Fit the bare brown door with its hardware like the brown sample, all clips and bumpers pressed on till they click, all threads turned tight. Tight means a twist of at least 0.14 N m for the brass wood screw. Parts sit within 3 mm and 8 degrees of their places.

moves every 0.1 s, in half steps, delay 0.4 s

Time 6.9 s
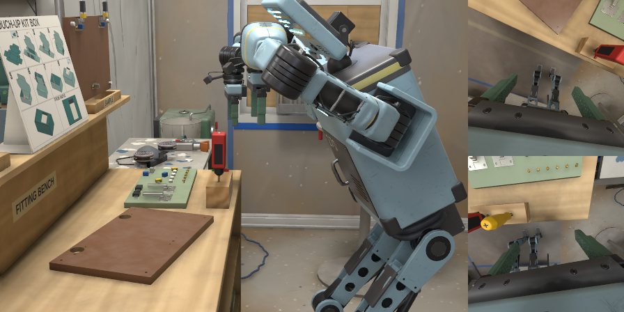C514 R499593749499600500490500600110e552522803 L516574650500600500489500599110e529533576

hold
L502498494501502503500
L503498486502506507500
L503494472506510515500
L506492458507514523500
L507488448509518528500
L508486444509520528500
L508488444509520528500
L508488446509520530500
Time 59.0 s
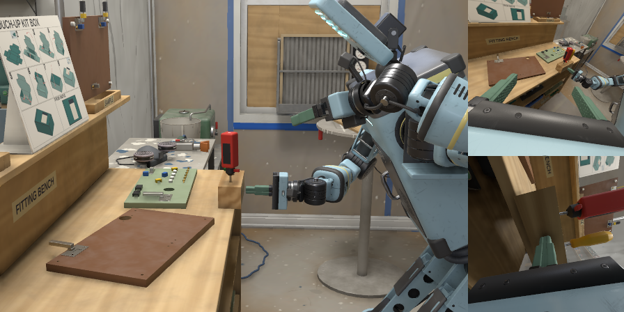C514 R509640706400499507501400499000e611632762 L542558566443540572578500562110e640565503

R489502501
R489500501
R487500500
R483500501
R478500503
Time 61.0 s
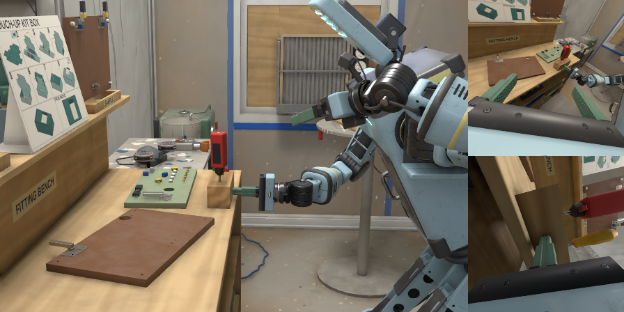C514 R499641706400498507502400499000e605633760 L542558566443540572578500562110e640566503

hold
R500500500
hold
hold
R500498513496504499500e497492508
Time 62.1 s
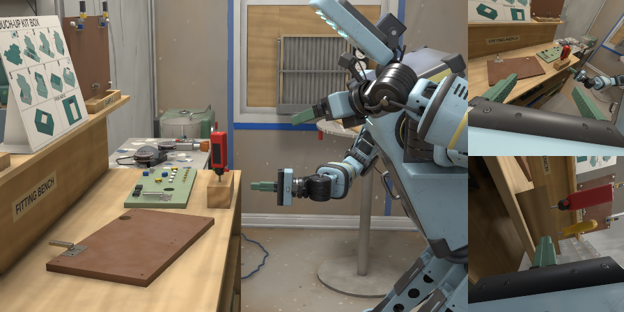C514 R513637709400500510501400502000e614630765 L542557566443540572578500562110e640565503

R502490587473524491500e506456534
R507490587473524491500
R508490583474526489510
R511492575474526489507
R511492567474524489505
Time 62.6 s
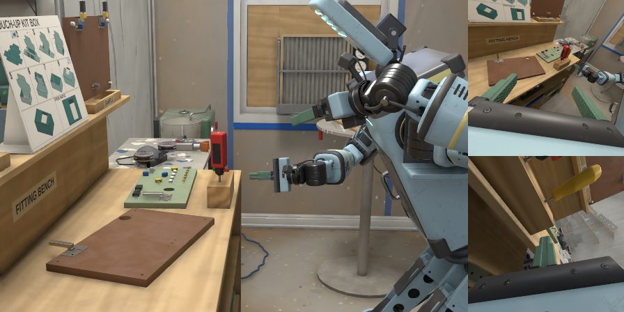C514 R513635731405513528494404526000e616621773 L542558566443540572578500562110e640566503

R514492564474524489500
R514492564474524489504e499440527
R517494563474524489500e501428530
R518492561474524489500
R515492549480520491500
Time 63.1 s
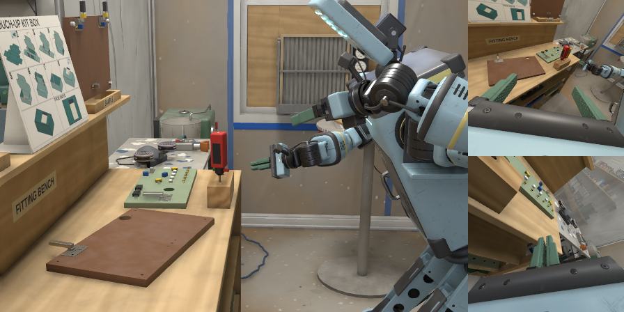C514 R516633753416531544495414551006e618608781 L542558566443540572578500562110e640566503

R513494538483516494500
R510496533485514495500e498440512
R511494535485514493505e516482503
R517492544480518491500e540536492
R525492553476522490506e547558486
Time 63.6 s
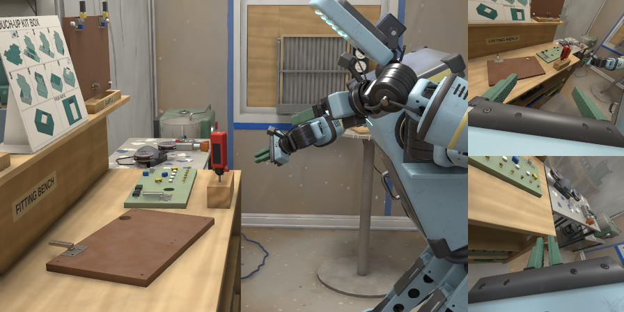C514 R520630769430549551501428570010e618589788 L542557566443540572578500562110e640566503

R526488555475522492500e537546485
R527488551473524491503e525530489
R530488548474524489500
R533490545474524489504
R537490542474524489500
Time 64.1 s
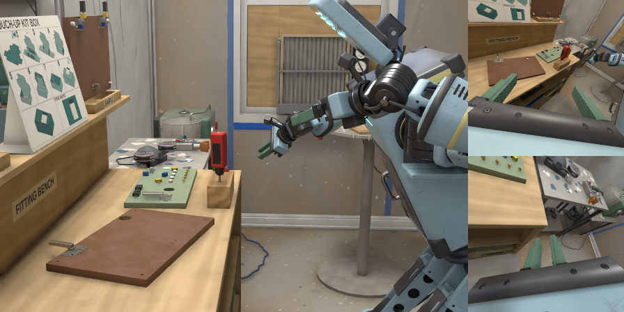C514 R524628780442563551509442581018e625589788 L542558566443540572578500562110e640566503

R538490538474524489503
R539490536476524490500
R541490535476524490504
R544488532474524489500
R547488530473524491503
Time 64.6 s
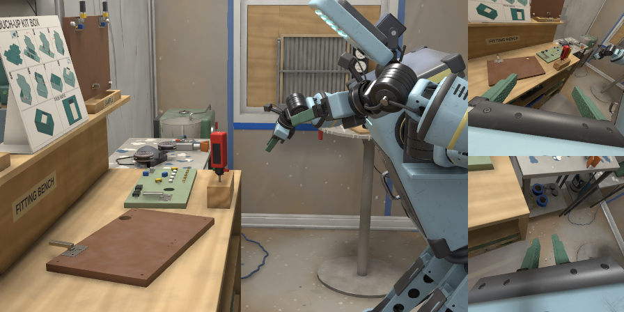C514 R533626793459580544524463590025e630596785 L542558566443540572578500562110e640566503

R549488529474524489500
R548490527474524489503
R544490525476524490500e507486504
R539490522480520491500e511478506
R530492517484514492500e506476506
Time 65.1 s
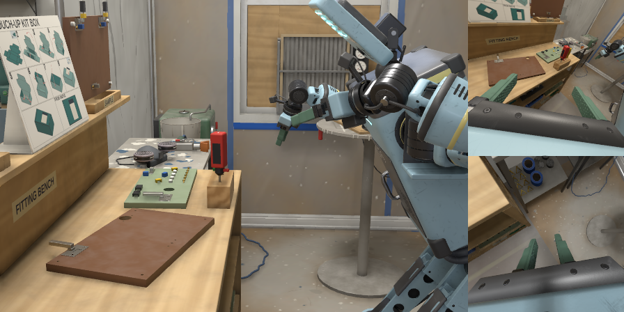C514 R545623802476592529542483589035e631599784 L542558566443540572578500562110e640566503

R520494511489510496500e505484504
R512498508494506498500e503488503
R507498504497504497500e503488503
hold
R500500500500500500500
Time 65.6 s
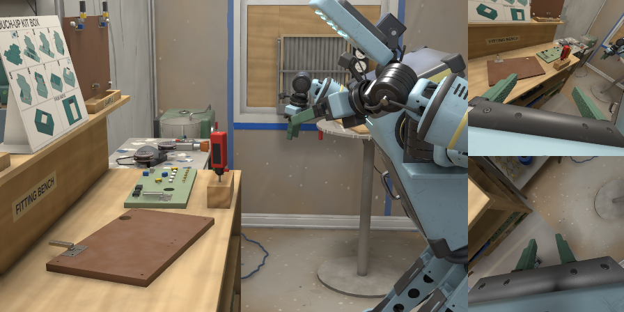C514 R556620809488598512557497582038e633595785 L542557566443540572578500562110e640565503

hold
hold
hold
R498500499
R495500496
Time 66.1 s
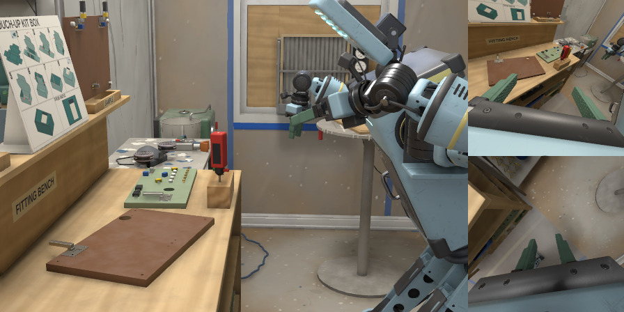C514 R558620810490599509560499580038e633593785 L542558566443540572578500562110e640565503

R489500494500498500500
R486500491499496502500
R483500488499494502500e487502502
R480502485498494499500e480506502
R474500483497494501500e482502502
R471500480499492502500e480498504
R469498479499492502500e478498503
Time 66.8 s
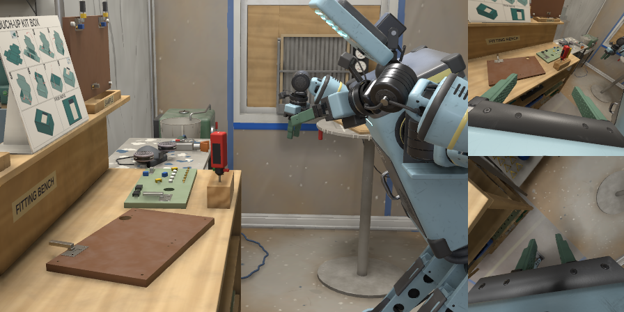C514 R556619808489599509559499581038e632593786 L542558566443540572578500562110e640565503

R468498477499492502500e473496504
R466496476499490502500e475494504
R465496473499488502500e475492504
R465492473499488502500e473490504
R465490473502490501500e473490504
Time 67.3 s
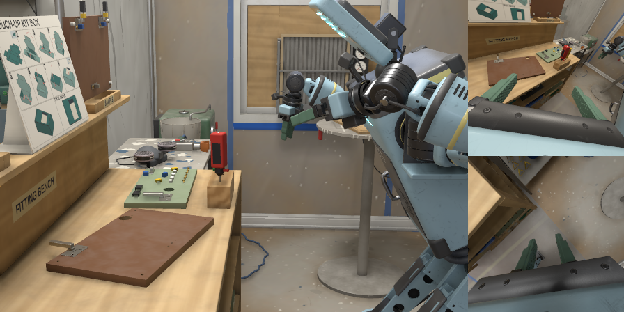C514 R549619803488599507553501585038e627593786 L542557566443540572578500562110e640566503

R467490474502490501500e469486504
R468488475502490501500e475482504
R470486475502490501500e475480504
R473486478504490501500e480480504
R477484482504492501500e478478503
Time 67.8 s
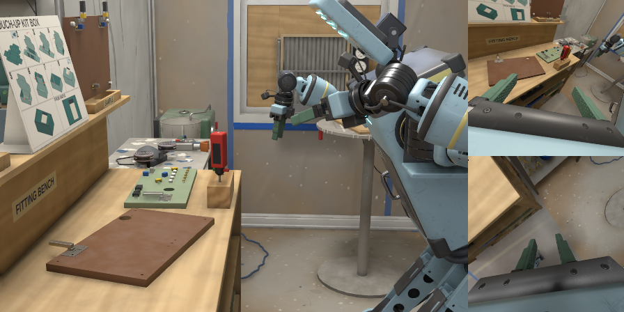C514 R539618796486599506545501590038e620590788 L542557566443540572578500562110e640565503

R480482485504494499500e480472504
R483484488504494499500e484472503
R488484492504496499500e491472503
R493484496504496499500e495472503
R496484499504498499500e495468503
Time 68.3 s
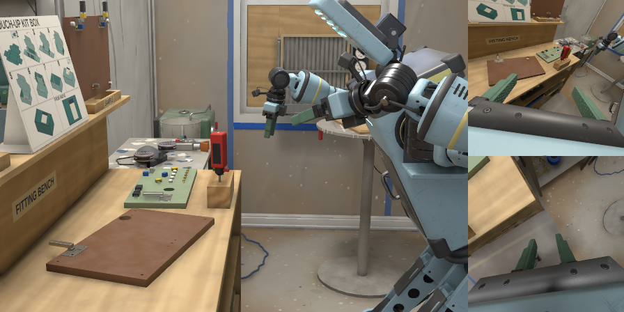C514 R532614790485599508536498593038e613584789 L542557566443540572578500562110e640565503

R499484504504500499500e501470503
R504488508505502497500e505470504
R509488511505502497500
R514490515503504499500
R516494514503506499500
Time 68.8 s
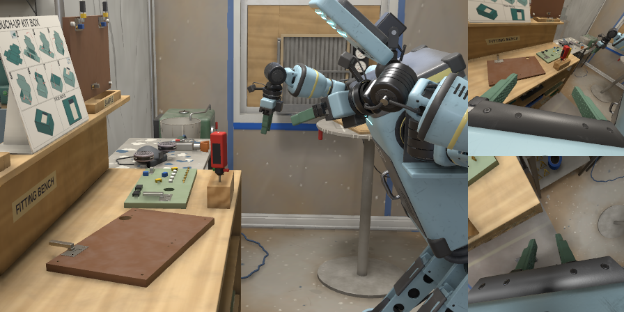C514 R529609788486598512533493594038e611576790 L542557566443540572578500562110e640565503

R518494516503506499500
R521496518501506498500e521482501 Le501500498
R523498518499508497500e523486501
R525500521498510499500e527488501
R527504520498510499500e527492501
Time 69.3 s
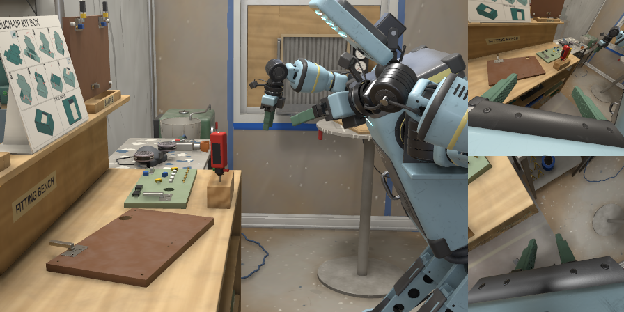C514 R532607792488598516536489593038e613569790 L542557566443540572578500562110e640565503

R527508515498508499500e525498500
R527506515496508499500e527498501
R525510515496508499500e525502500
R523512512496508501500e523504499
R522516510494508500500e522506499
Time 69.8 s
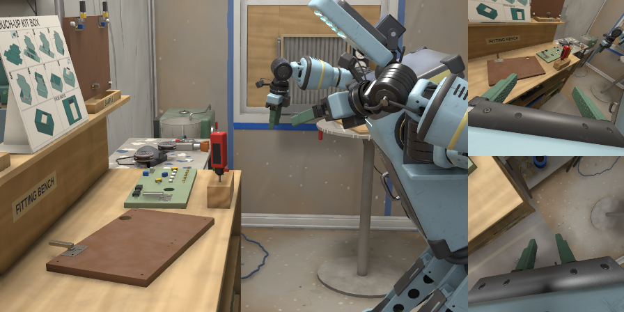C514 R538607797490598516543489590038e619565790 L542558566443540572578500562110e640566503

R523514508494508500500e522506499
R521514507494508500500e515506499
R518514504496506501500e515506499
R516514503496504501500e515510499
R512512502496504501500
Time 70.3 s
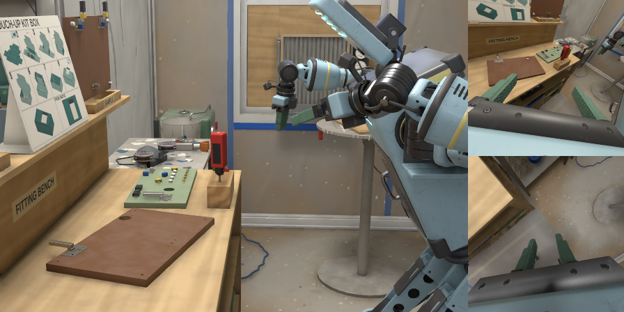C514 R545610800491599513550493587038e626566790 L542558566443540572578500562110e640565503

R510512501496504499500
R510510501496504499500
R508508501496504501500e506510500
R506506500
hold
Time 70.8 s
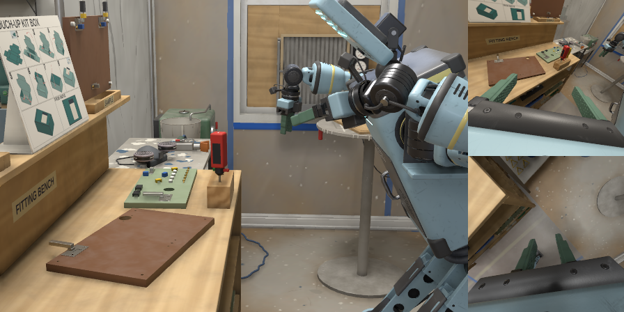C514 R550614801491599508554498584038e630568789 L542558566443540572578500562110e640565503

hold
R500502500
hold
R500500500
hold
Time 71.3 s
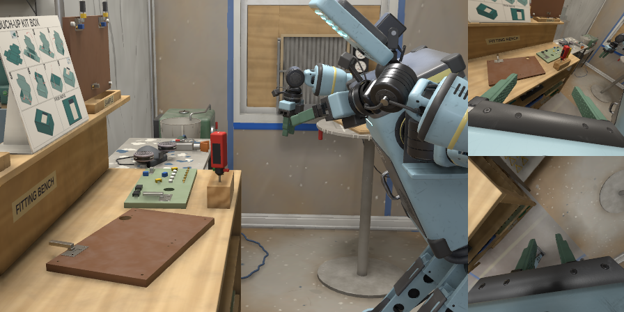C514 R552616802492599506557500582038e632569789 L542557566443540572578500562110e640565503

R498492499e503486499 L500496500
R485458499499500510500e507448498 L502482501e503484499
R478434501499500516500e510416495 L503468499499500502500e503470499
R489448501499500508500e506406494 L503466499e503464497
R509498499500500494500e496414494 L498480499e501470496
R520534498499500485500e489438494 L496498501501500498500
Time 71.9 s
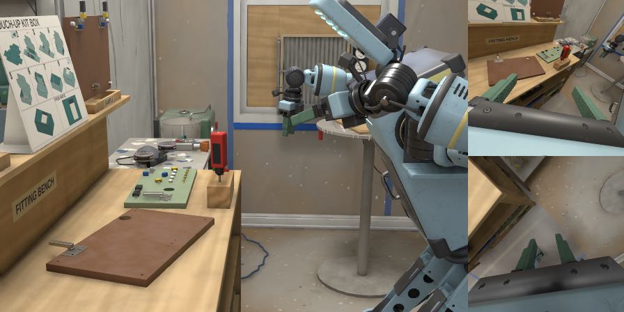C514 R552615801492599506556500583038e632568789 L542557566443540572578500562110e640565503

R513530498499500489500e491474497
R504508499
hold
hold
B502500502
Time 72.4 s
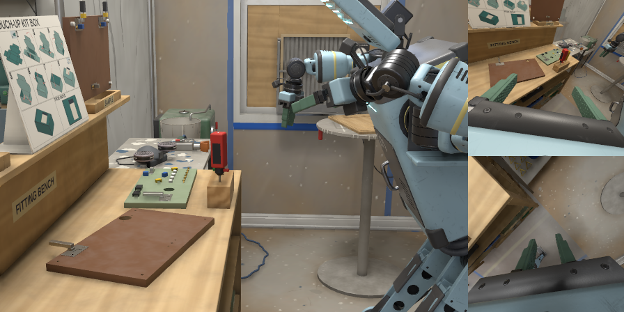C514 R551608801490599506556501583038e632547788 L542551566443540572578501562110e640558502

B508499510
B518498524
B528497538
B538497550
B546497559
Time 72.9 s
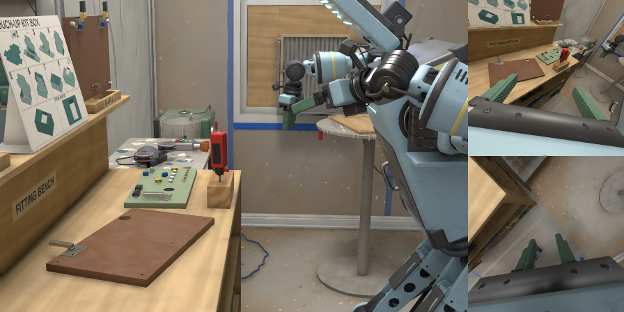C514 R551609801491599506556500583038e631547787 L542551566443540572578500562110e640558502

B551497566
B554496571
B555496573
B554497572
B551497568
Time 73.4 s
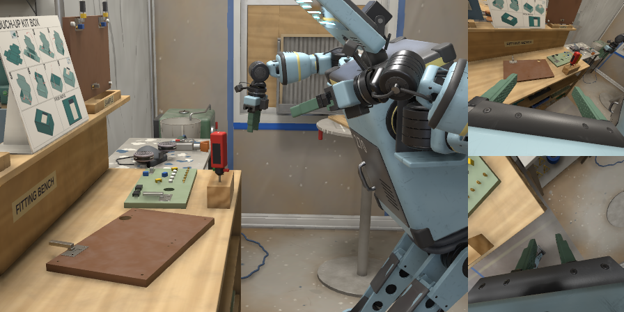C514 R511609789491599504543500590038e593547788 L539551555432540562568500573110e645558507

B546497561
B539497552
B531498541
B521498528
B510499514
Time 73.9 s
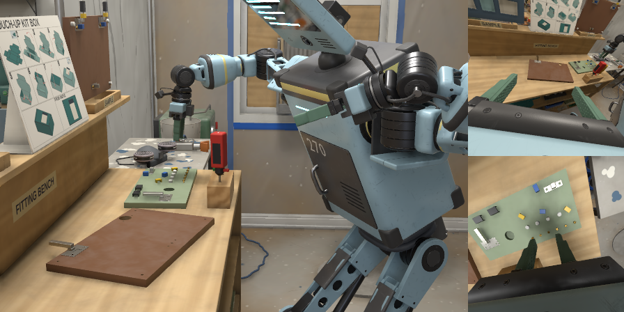C514 R446610753490600502517500599038e525547773 L535551535418540542546500589110e652558517

hold
hold
hold
hold
hold
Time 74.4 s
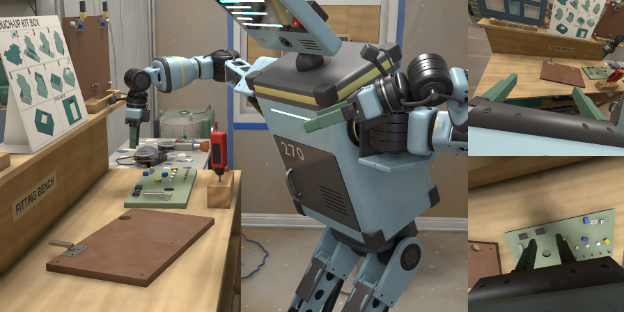C514 R418610728490600501503500600038e493547759 L536552524413540530533500594110e654558523

hold
hold
R508508488
R519518475501500498500
R534530456500500494500
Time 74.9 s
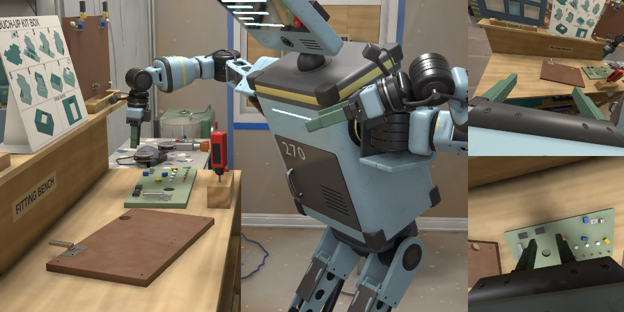C514 R419610728490599500504500600038e494547760 L536551525413540530533500594110e654558523

R546542439500500494500
R551550429500500494500
R552550427498500493500
R551548431499500491500
R547544436500500494500
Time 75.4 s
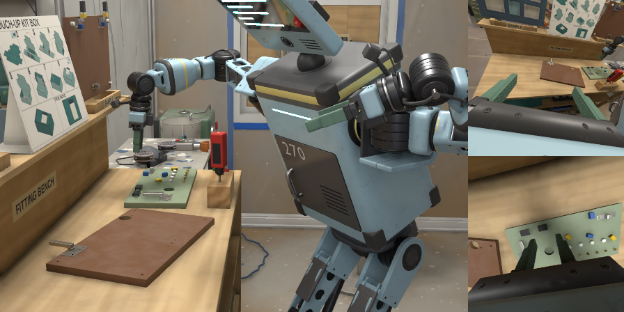C514 R423613723492600500504500600038e494547759 L537551525413540530533500594110e654558523

R536532451499500496500
R525520468
R515512482499500497500
R508508490
R504504495
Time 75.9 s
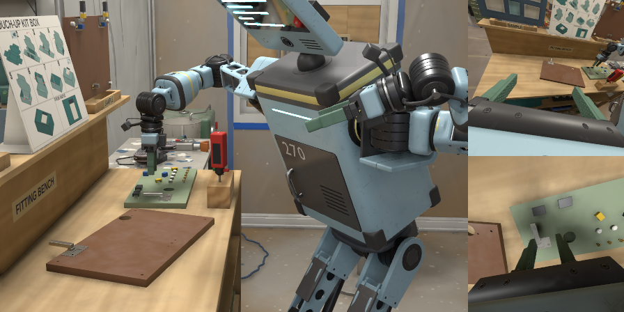C514 R436627704498600500504500600038e488552758 L537551525413540530533500594110e654558523

hold
R501500498
hold
hold
hold
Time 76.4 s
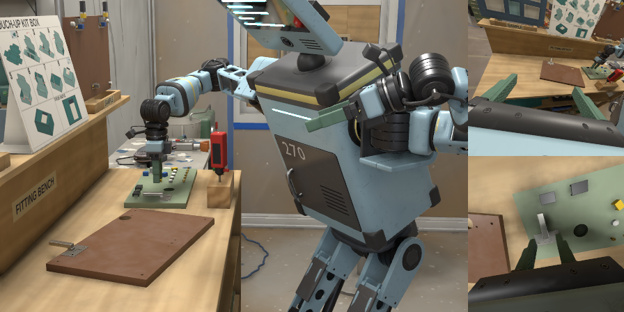C514 R440630698500600500504500600038e486554757 L537551525413540530533500594110e654558523

R501522498500500500490
R501544496500500500486
R503554497
R501548498
R500534500
R499520502
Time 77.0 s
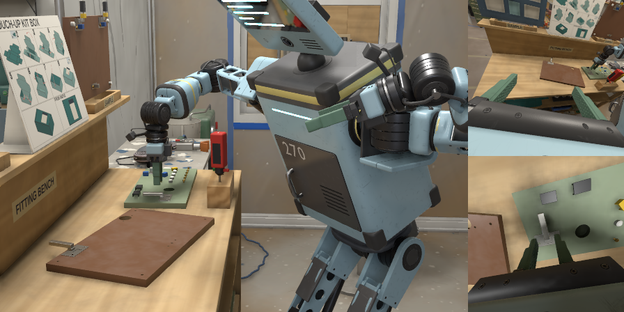C514 R440633698500600500504500600026e486555757 L537551525413540530533500594110e654558523

hold
hold
hold
R500500500500500500476
hold
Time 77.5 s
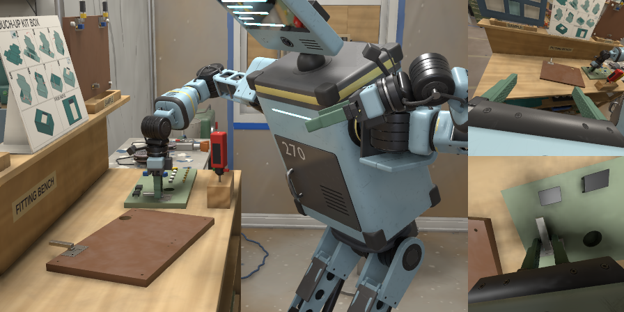C514 R440643698500600500504500600024e483559756 L537551525413540530533500594110e654558523

hold
hold
hold
hold
R500488500
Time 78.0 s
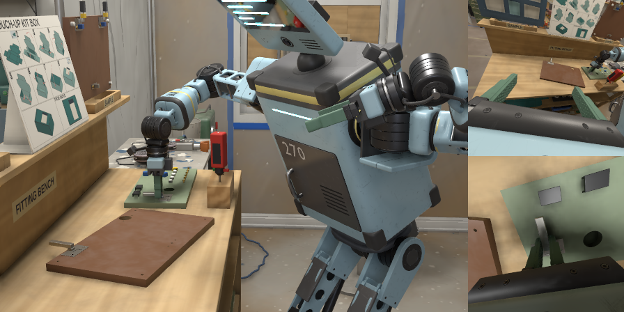C514 R440643698500600500504500600014e483559756 L537551525413540530533500594110e654558523

R501474498
R499458497
R496448492501502498500
R481458462500508500500
R464476431500514500500
R457488420500516500500
R462494426502514501500e443576449
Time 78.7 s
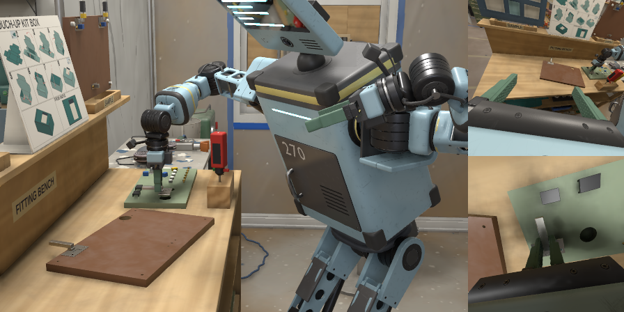C514 R440636697500600500504500600014e484557756 L537551525413540530533500594110e654558523

R472498444502512501500e456550456
R481498462500508500500
R489498477
R494498487499502502500
R497500495
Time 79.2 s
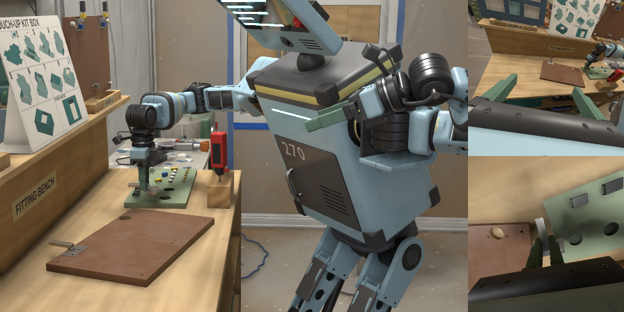C514 R431631680500600500516500599014e472573747 L536551525413540530533500594110e654558523

hold
hold
hold
R500500500e498492499
Re497482501
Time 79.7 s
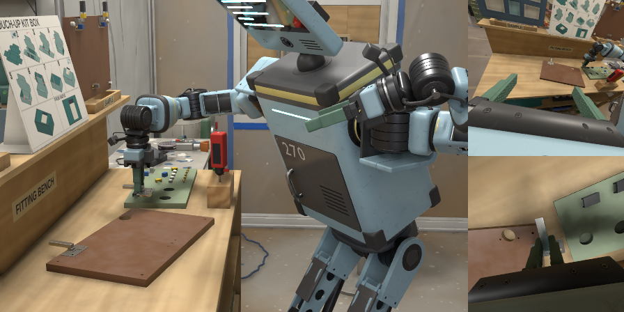C514 R429631675500600500519500598014e468578742 L537551525413540530533500594110e654558523

Re497480501
R500500500e497480501
Re497480501
Re497478501
hold
Re496480499
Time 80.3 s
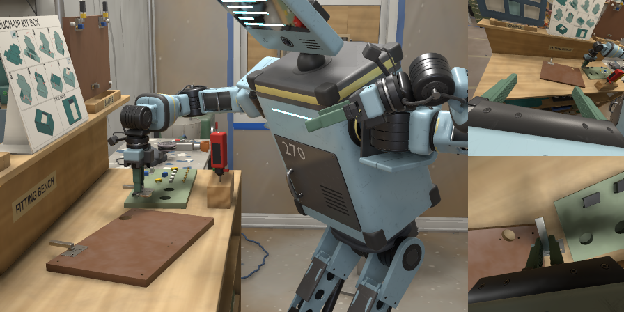C514 R429631675500600500519500598014e467575742 L537551525413540530533500594110e654558523

hold
Re498482499
R502500501501500498500
Re498484499
Re495480496
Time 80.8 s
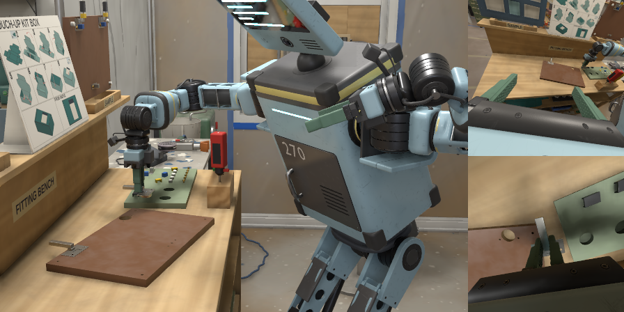C514 R429631675499600500519500598014e466570742 L537551525413540530533500594110e654558523

hold
Re498482499
hold
Re497484497
hold
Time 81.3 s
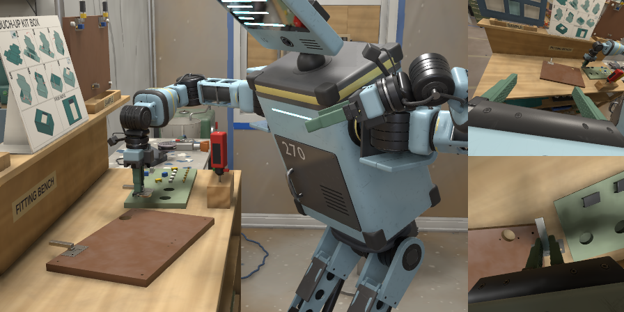C514 R429631675500600500519500598014e466565742 L536551525413540530533500594110e654558523

hold
hold
R492502487500502500500
R484504472500506500500
R474510447500510500500
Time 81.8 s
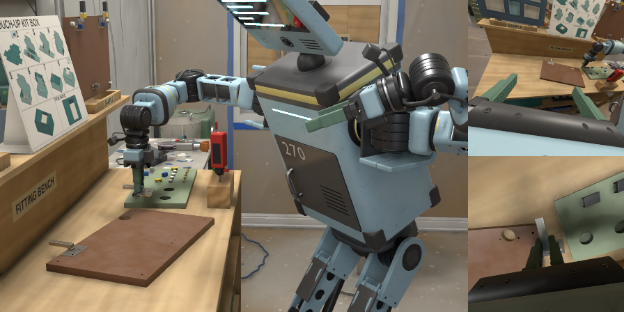C514 R429631675500600500519500598014e465562741 L537551525413540530533500594110e654558523

R463514428499514502500
R461514421499516502500
R465514429500514500500e458496429
R475516449500510500500
R486518472
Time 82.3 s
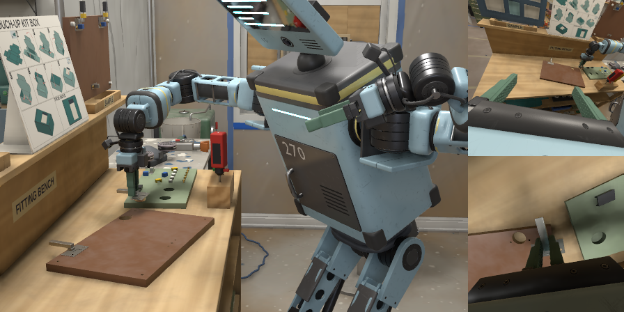C514 R425633667500600500525500597014e460561735 L537551525413540530533500594110e654558523

R495518490
R499510497
R500506500
hold
hold
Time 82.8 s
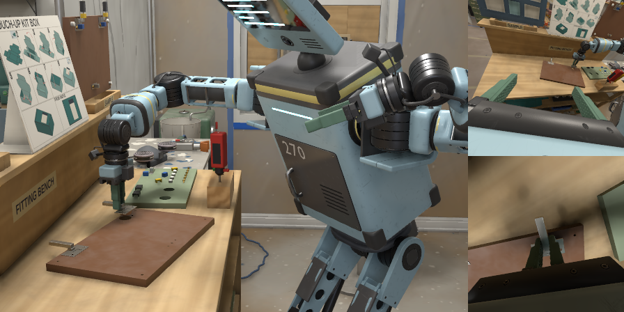C514 R417637653500600500534500594014e451562719 L536551525413540530533500594110e654558523

R500500500500502500500
hold
hold
R499502502
R499506502
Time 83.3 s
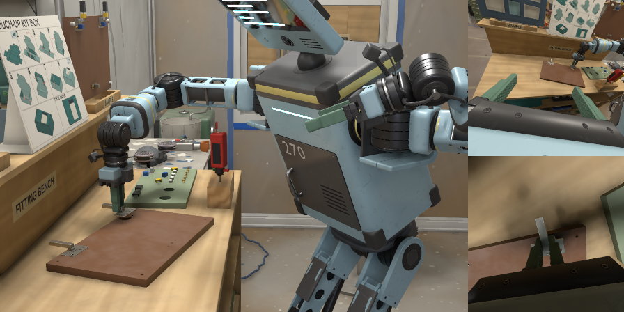C514 R417638653500600500534500594014e450562719 L537551525413540530533500594110e654558523

R499508502
R500506500
R500506500
R500508500
hold
hold
